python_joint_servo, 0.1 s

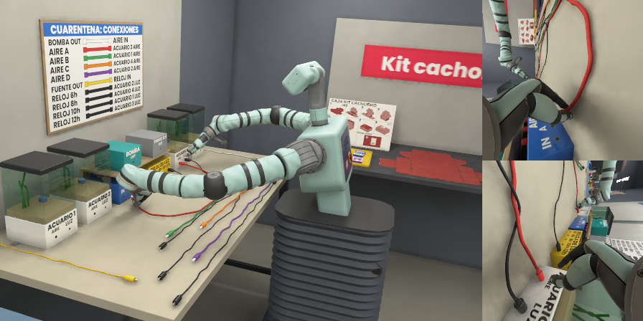R joints 86 61 -72 89 98 -35 -46, 673 -136 897, 66 -2 -75, 4 100 0, 9, tips 13 24 104, 13 54 105, 6 36 62. L joints 67 57 -39 48 145 -91 -102, 662 335 835, 54 -20 -82, 34 94 0, 0, tips 11 -31 105, 14 -45 106, 6 -38 54. Torso joints 163. Base. Camera -144 1646 1501, 29 -91 -30, -94 -32 7
right.servo_j([1.495, 1.062, -1.252, 1.557, 1.706, -0.613, -0.809])
right.gripper.move(0.009)
right.move_thumb(0.013, 0.024, 0.104)
right.move_index(0.013, 0.054, 0.105)
right.move_middle(0.006, 0.036, 0.062)
left.servo_j([1.161, 0.992, -0.680, 0.841, 2.534, -1.589, -1.775])
left.gripper.move(0.000)
left.move_thumb(0.011, -0.031, 0.105)
left.move_index(0.014, -0.045, 0.106)
left.move_middle(0.006, -0.038, 0.054)
torso.move(0.163)
base.move(0.000, 0.000, 0.000)

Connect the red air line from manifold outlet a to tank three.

right.move_thumb(0.012, 0.023, 0.105)
right.move_middle(0.005, 0.037, 0.062)
left.servo_j([1.157, 0.991, -0.679, 0.840, 2.533, -1.588, -1.778])
left.move_thumb(0.013, -0.039, 0.103)
left.move_index(0.015, -0.038, 0.104)
left.move_middle(0.006, -0.038, 0.053)
